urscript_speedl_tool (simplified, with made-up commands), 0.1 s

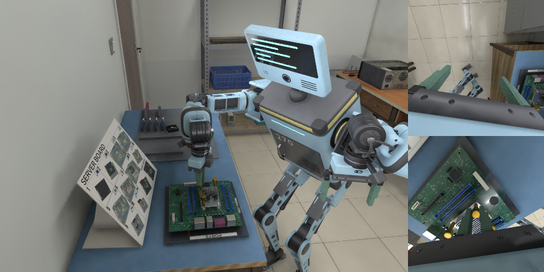R -18 657 855, 0 100 0, 37 0 93, 17. L 387 526 601, 1 100 0, -99 1 17, 110. Base. Camera 751, 0 48 88, 100 1 0

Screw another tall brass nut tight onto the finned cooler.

right: speedl(in_tool([-0.007, 0.003, -0.009, 0.00, -0.01, 1.97]), a=5)
right: rq_move(255)
left: speedl(in_tool([0.000, 0.000, 0.000, 0.00, 0.00, 0.00]), a=5)
left: rq_move(0)
set_base([0.000, 0.000, 0.00])
